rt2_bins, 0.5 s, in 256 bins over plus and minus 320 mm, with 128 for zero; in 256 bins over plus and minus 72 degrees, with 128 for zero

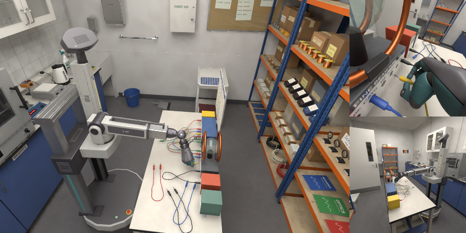R 726 -130 30, 41 0 -91, -1 -100 0, 0, tips 19 36 104, 20 58 104, 7 32 71, -8 29 64, -17 31 56. Base. Camera 645 -1098 1152, -5 81 -59, 100 6 1

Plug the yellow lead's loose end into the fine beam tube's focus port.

0 133 128 128 128 129 126 255 128 128 128 128 128 128 128 128 128 128 128 128 128 128 128 128 128 128
